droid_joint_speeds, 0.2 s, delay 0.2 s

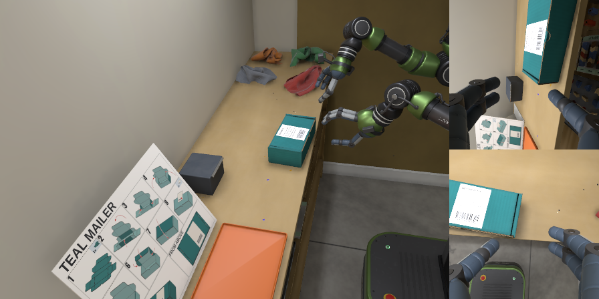R joints -8 -7 128 33 -95 88, 480 -124 1029, 49 -6 -87, 14 -98 15, 66, tips 0 -43 145, 12 41 147, -12 41 147. L joints -33 -28 130 -13 -77 28, 426 93 1005, 92 -9 -38, -38 4 -93, 65, tips 0 42 145, 12 -40 147, -12 -41 147. Torso joints 725. Base. Camera 388 1133 1674, 30 -76 -58, -95 -30 -10

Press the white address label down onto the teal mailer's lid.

[0.00, -0.01, 0.01, 0.00, 0.00, 0.00, 0.47, 0.000, 0.000, 0.000, 0.000, 0.000, 0.000, 0.000, 0.000, 0.000, -0.02, -0.01, 0.01, -0.01, 0.00, 0.01, 0.48, 0.000, 0.000, 0.000, 0.000, 0.000, 0.000, 0.000, 0.000, 0.000, 0.000, 0.000, 0.000, 0.00]
